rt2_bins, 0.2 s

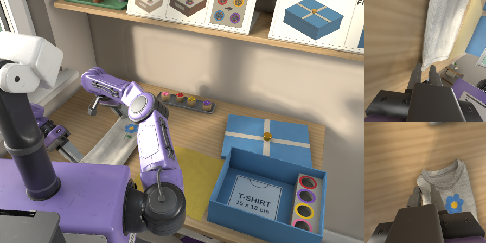R 642 -17 31, 27 -34 -90, -41 -89 21, 25. L 384 91 31, -25 -69 -68, -23 -64 74, 20. Base. Camera -364 -311 841, 77 4 -64, 7 -100 1

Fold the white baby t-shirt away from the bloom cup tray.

0 127 131 132 129 127 128 186 129 131 132 131 128 128 202 128 128 128
